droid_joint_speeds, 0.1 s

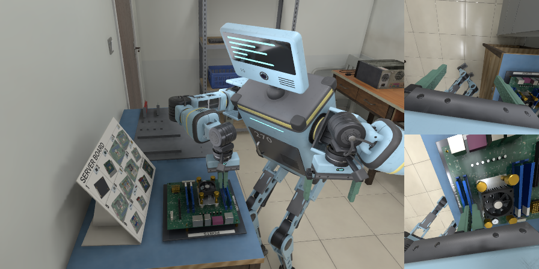R joints 127 9 -87 95 -83 93 31, 451 35 96, -3 1 -100, 83 -56 -3, 5. L joints 151 75 -88 119 112 -113 93, 380 379 225, -1 0 -100, 71 -71 -1, 110. Torso joints 338. Base. Camera 1036 612 751, -57 -67 -48, -76 65 -1

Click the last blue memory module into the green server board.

[-0.01, -0.01, -0.01, 0.03, -0.01, -0.02, 0.04, 1.00, 0.00, 0.00, 0.00, 0.00, 0.00, 0.00, 0.00, 0.00, 0.000, 0.000, 0.000, 0.00]
